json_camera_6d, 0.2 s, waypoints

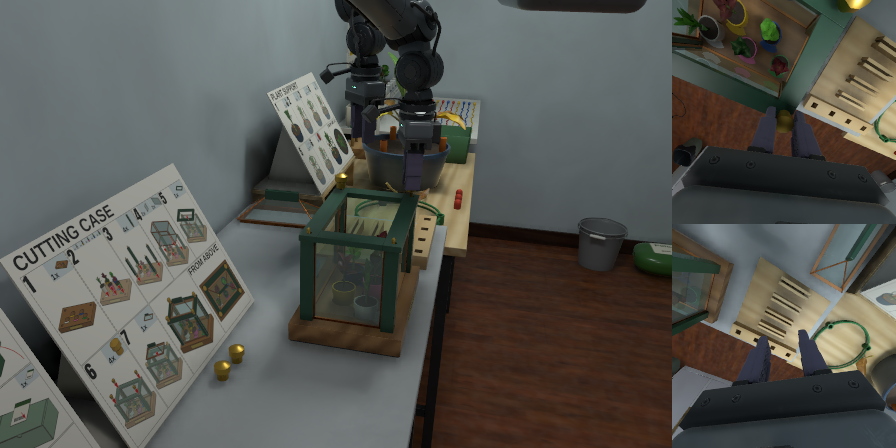R 61 -202 1337, -2 93 38, -44 -35 83, 40. L 144 -82 1133, -2 93 38, -3 -38 93, 25. Base. Camera 571, 3 -92 -38
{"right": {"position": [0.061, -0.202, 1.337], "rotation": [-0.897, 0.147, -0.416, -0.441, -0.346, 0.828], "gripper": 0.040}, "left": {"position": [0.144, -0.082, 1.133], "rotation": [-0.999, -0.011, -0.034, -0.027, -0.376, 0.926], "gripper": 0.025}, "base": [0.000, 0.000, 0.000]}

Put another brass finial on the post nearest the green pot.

{"right": {"position": [0.061, -0.201, 1.337], "rotation": [-0.897, 0.147, -0.416, -0.441, -0.346, 0.828], "gripper": 0.040}, "left": {"position": [0.144, -0.076, 1.136], "rotation": [-0.999, -0.011, -0.034, -0.027, -0.377, 0.926], "gripper": 0.000}, "base": [0.000, 0.000, 0.000]}
